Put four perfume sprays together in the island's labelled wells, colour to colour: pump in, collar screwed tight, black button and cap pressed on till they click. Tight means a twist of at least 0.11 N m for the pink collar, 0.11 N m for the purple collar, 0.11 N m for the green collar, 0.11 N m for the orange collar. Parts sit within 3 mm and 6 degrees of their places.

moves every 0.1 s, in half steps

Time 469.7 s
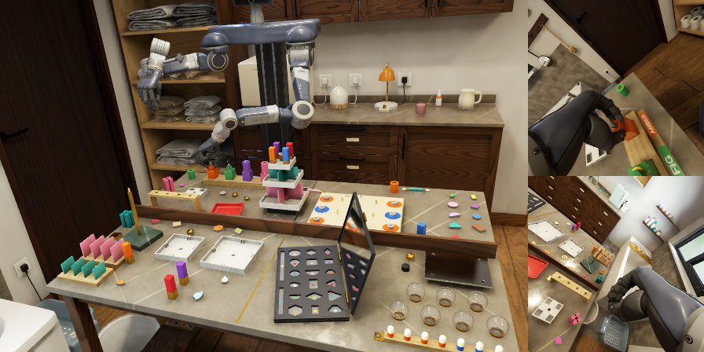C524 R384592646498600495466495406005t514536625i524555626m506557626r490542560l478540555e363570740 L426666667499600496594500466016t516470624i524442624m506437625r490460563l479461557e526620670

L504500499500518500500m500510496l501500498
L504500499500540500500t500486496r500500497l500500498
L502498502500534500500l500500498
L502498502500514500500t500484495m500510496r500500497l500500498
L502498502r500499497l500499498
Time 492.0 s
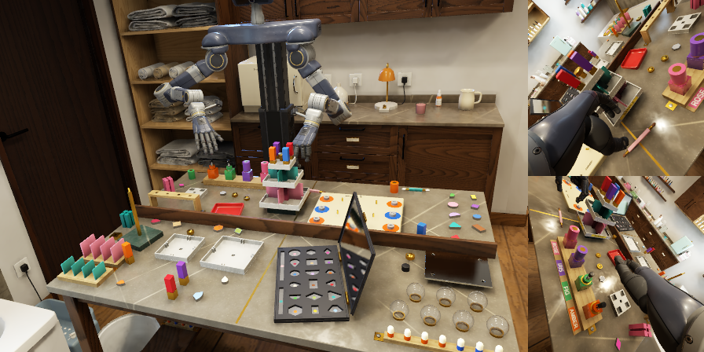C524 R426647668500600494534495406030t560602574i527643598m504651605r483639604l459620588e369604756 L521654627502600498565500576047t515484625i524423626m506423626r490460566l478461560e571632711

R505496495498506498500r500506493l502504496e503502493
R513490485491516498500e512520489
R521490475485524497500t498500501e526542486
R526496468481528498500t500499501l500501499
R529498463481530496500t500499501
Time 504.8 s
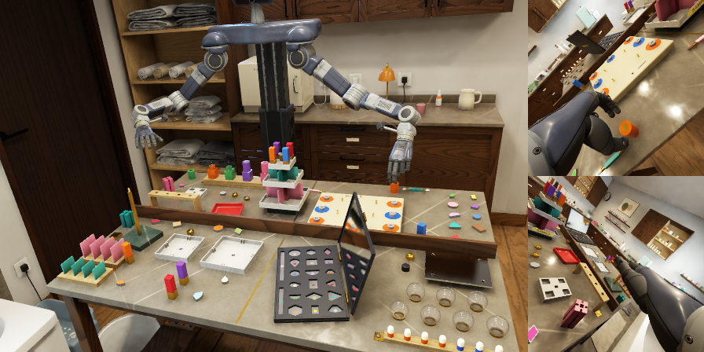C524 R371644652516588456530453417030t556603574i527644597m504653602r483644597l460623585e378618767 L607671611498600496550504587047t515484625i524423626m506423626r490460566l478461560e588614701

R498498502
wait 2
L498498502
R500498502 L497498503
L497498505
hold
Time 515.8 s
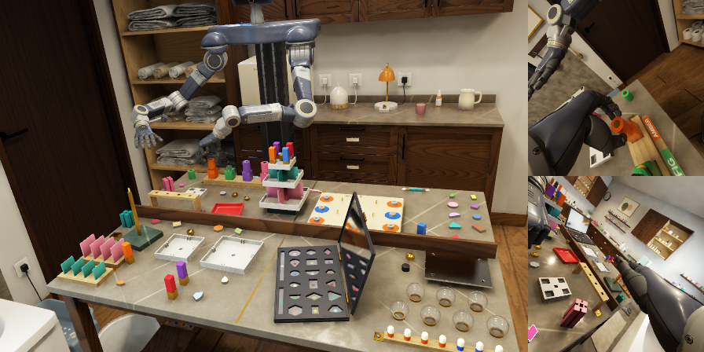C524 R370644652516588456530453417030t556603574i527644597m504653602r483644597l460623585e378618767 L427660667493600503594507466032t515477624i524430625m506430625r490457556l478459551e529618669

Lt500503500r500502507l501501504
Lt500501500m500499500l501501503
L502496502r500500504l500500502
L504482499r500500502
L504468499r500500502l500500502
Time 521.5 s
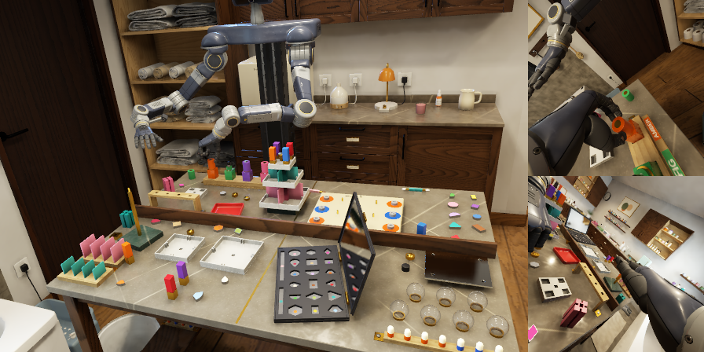C524 R370644652516588456530453417030t556603574i527644597m504653602r483644597l460623585e378618767 L426660667493600503594507467027t515475625i524434626m506434625r490460566l479461559e529618669

L502490502i500499500m500505500
Lm500505500
Lt500493499i500504500m500501500
Lt501488498i499507499m500502499r500500498l500499498
Lt501485497i499507499m500503498r500500497l501500497
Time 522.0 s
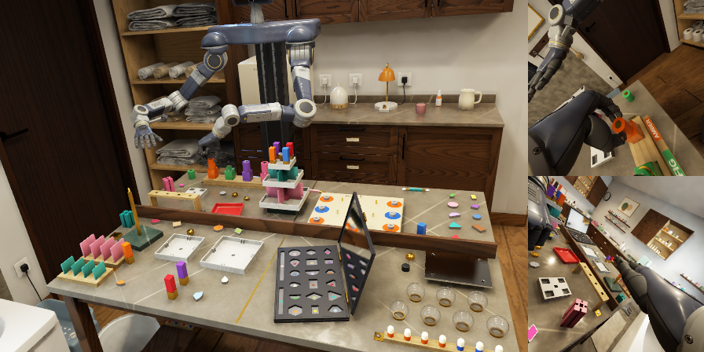C524 R370644652516588456530453417030t556603574i527644597m504653602r483644597l460623585e378618767 L426659667493600503594507466025t515475625i524435626m506435626r490460565l479461558e529618669

Lt501488497i499506498
Lt501487497i499507498m500506497r500500497l501499497
Lr500500497l501500498
Ll500500498
L502502502r500500497l500500498
L502506502
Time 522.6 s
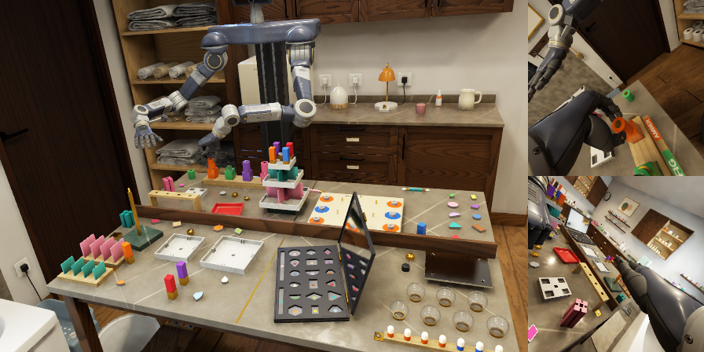C524 R370644652516588456530453417030t556603574i527644597m504653602r483644597l460623585e378618767 L426659667494600503594507467024t515474625i524435626m507435625r491460560l479461554e529618669

Lr500499497l500499498
L502502502t500492498i499504499m500503499r500500499l500500499
Lt500499500i500501500m500501500r500500501l500500501
Lt500501500i500499500m500499500
Lt500502500i500497500m500497500
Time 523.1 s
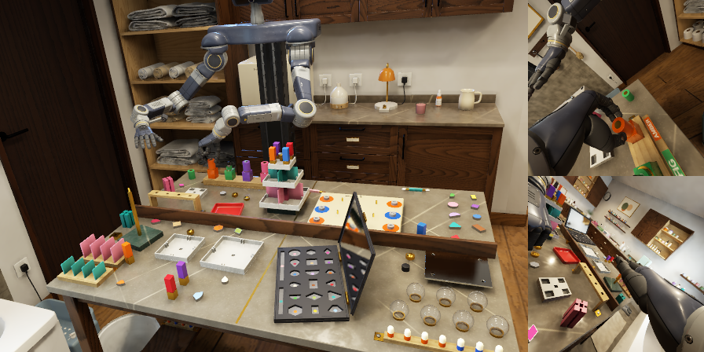C524 R370644652516588456530453417030t556603574i527644597m504653602r483644597l460623585e378618767 L426660667493600503594507466027t515476625i524434626m507435625r491460560l479460554e528618669

Lt500503500i500496500m500496500
Lt500506500i500493500m500493500r500500501l500501501
Li500493500m500493500r500500503l500501502
Lt500503500r499499503l500501504
Lr499499503
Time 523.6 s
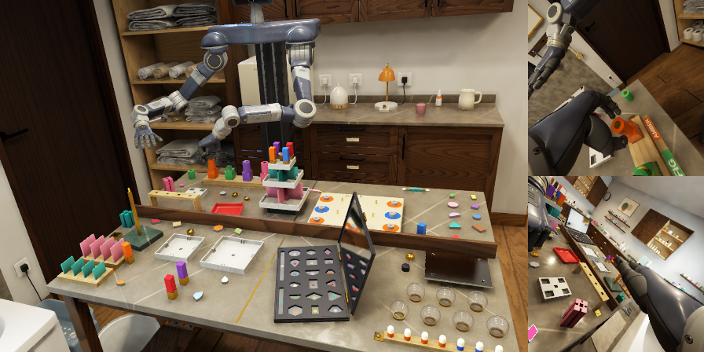C524 R370644652516588456530453417030t556603574i527644597m504653602r483644597l460623585e378618767 L426660667493600503594507466040t515482625i524426626m507426625r490460562l478461556e528618669

L502488502t500499500r500500503
L499466504r500500502l501500502
L481460515t500501500i500499500m500499500r500500502
L450476534t500501500l500500501
L427494549500500498500t500502500i500498500m500498500
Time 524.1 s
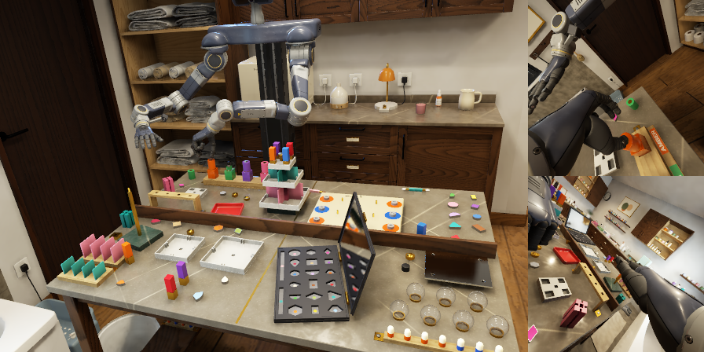C524 R370644652516588456530453417030t556603574i527644597m504653602r483644597l460623585e378618767 L419654672494600503594507466042t515482625i524424626m507425625r490460566l479461559e523615667

L416502556497500497500e418474500
L418508553t500502500i500498500m500498500e417474506
L427516549e426482518
L447530536498500500500
L470552521
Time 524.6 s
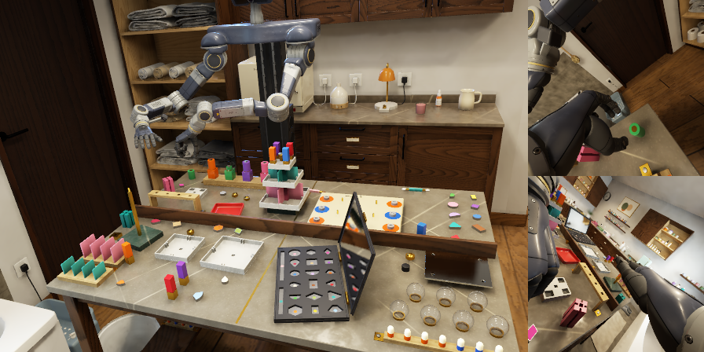C524 R370644652516588456530453417030t556603574i527644597m504653602r483644597l460623585e378617767 L399659684496600501594504466046t515484625i524422626m507423625r490460566l478461559e503610671

L488566511
L499562504
L502546502
L504520501
L504504501
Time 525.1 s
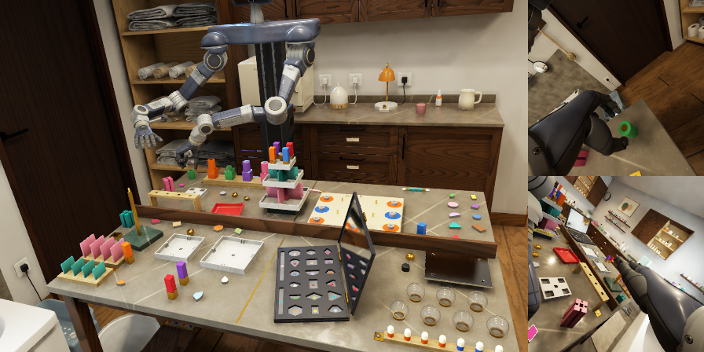C524 R370644652516588456530453417030t556603574i527644597m504653602r483644597l460623585e378618767 L398672684496600501594504466046t515484625i524422626m507423625r490460566l478461559e501614675

hold
hold
L504508501
L507520503t500494500i500505500m500504500
L505524503i500506500m500505500
L502522502t500494500i500506500m500505500
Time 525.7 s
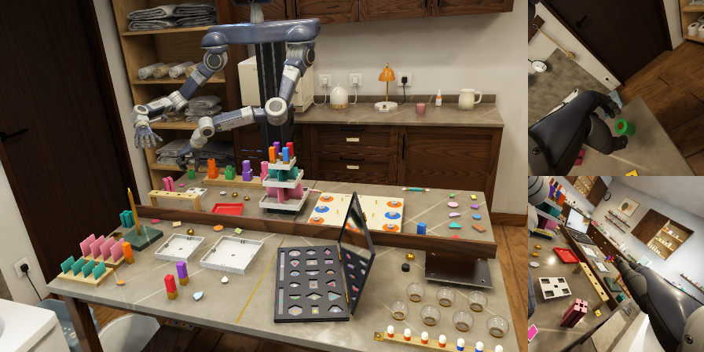C524 R370644652516588456530453417030t556603574i527644597m504653602r483644597l460623585e378618767 L399675684496600501594504466042t515481625i524425626m507425625r490460566l478461559e501616677

L502514502t500495500i500506500m500505500
Lt500495500i500506500m500505500
Lt500495500i500506500m500505500
L504498501t500495500i500506500m500505500
Lt500499500i500501500m500505500
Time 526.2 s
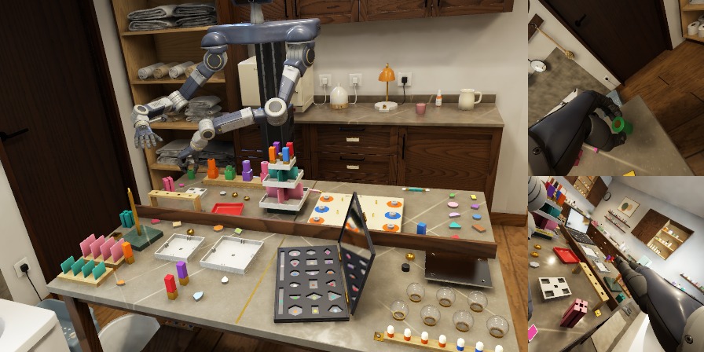C524 R370644652516588456530453417030t556603574i527644597m504653602r483644597l460623585e378618767 L399677684496600501594504466027t514475625i524433626m507433625r490460566l478461559e501616677

Lt501498499i500503499m500501500
Lt501489497i499506498m499503498r500500499l501499499
Lt502480494i498510497m499506497r500500497l501499498
L502494502t502475492i498512496m499509496l501500497
L502472502t503477493r500500497l501500497
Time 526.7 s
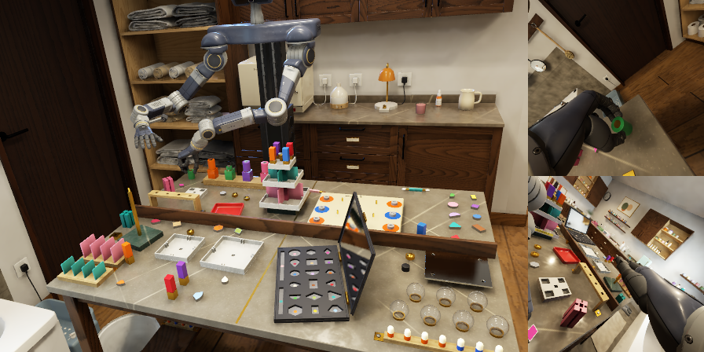C524 R370644652516588456530453417030t556603574i527644597m504653602r483644597l460623585e378618767 L399677684496600501594504466024t514473624i524434626m506434625r490460564l479461558e501616677

L502446502m500509497r500500497e502480479
L502418502i498512497l501500498e502470471
L502398502502502500500r500500497l500500498e500466471
L504390501e496462472
L506392501i498513496r500499497l500500498e496460472
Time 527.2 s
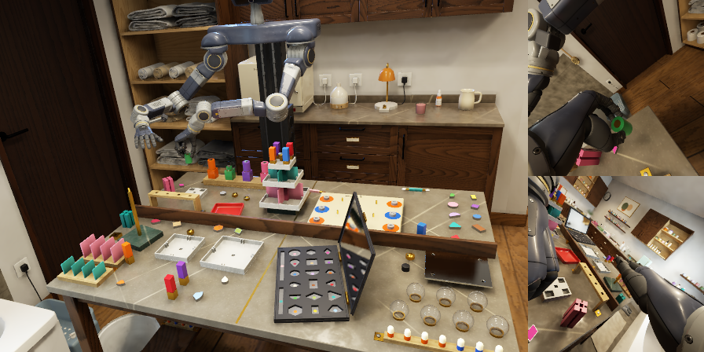C524 R370644652516588456530453417030t556603574i527644597m504653602r483644597l460623585e378618767 L399655684496600502594505465023t514473624i524434626m506434625r490460560l479461554e502609670

L516406497e503466475
L530426487r500499498l500499498e518476478
L554456474e540494479
L574482463r500499498e561512480
L587502456500500500500e577524487
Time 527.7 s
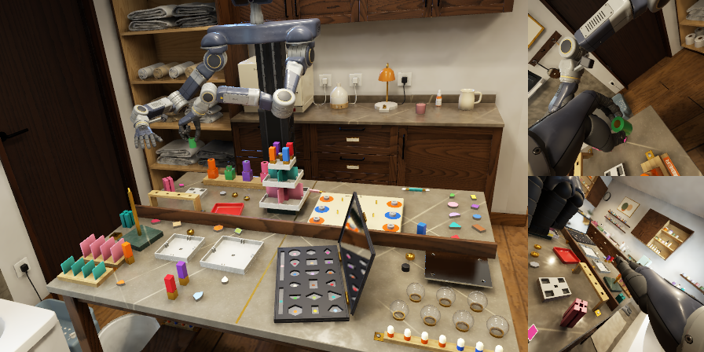C524 R370644652516588456530453417030t556603574i527644597m504653602r483644597l460623585e378618767 L407639680496600502594505466023t514473624i525435626m506434625r490459557l479460552e511605664

L594514452r499499499l500499499e585528493
L598518452e586528501
L598518452e586526508
L596516452e581522513
L592518455e573520516
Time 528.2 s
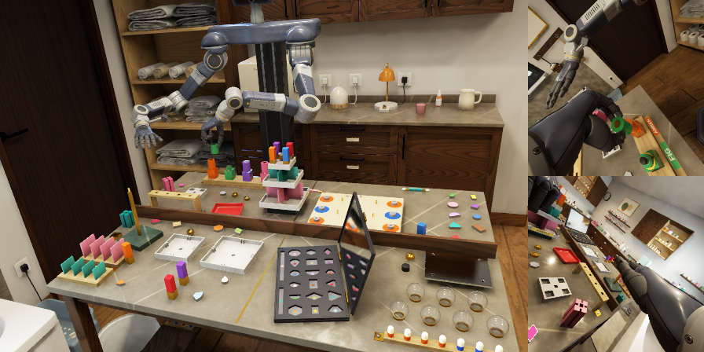C524 R370644652516588456530453417030t556603574i527644597m504653602r483644597l460623585e378618767 L435643665495600501594505466023t514473624i525435626m506434625r490458556l478459551e535613665

L570524466e555518516
L545528480
L521518491
hold
L500498502498500500500
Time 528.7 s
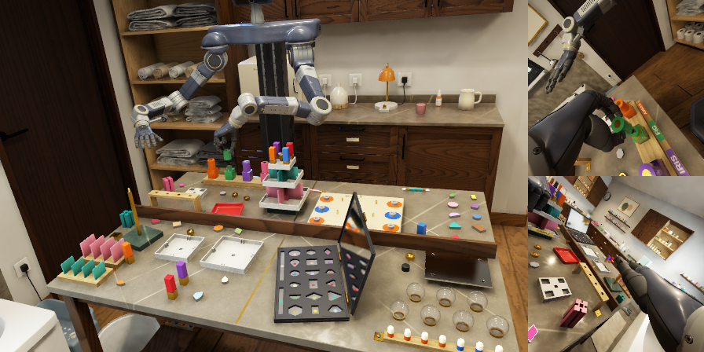C524 R370644652516588456530453417030t556603574i527644597m504653602r483644597l460623585e378618767 L446648660496600502594505465023t514473624i525435626m506434625r490458556l478459551e543616668

L502498502
hold
hold
hold
L502514500502500500500
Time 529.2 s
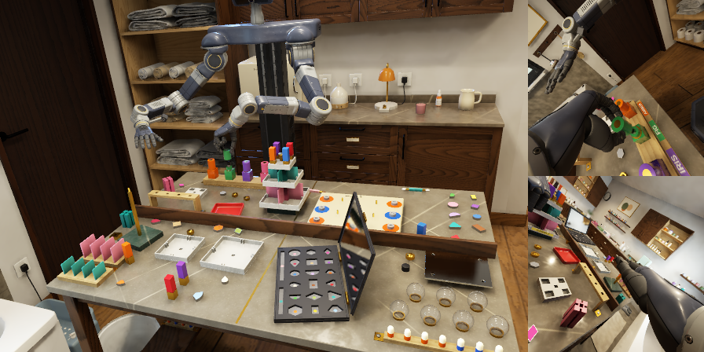C524 R370644652516588456530453417030t556603574i527644597m504653602r483644597l460623585e378618767 L446648660495600501594505465023t514473624i525435626m506434625r490458556l478459551e543616668

L502530500504500499500
L504538501504500499500
L504538501504500499500
L504530501
L502522502
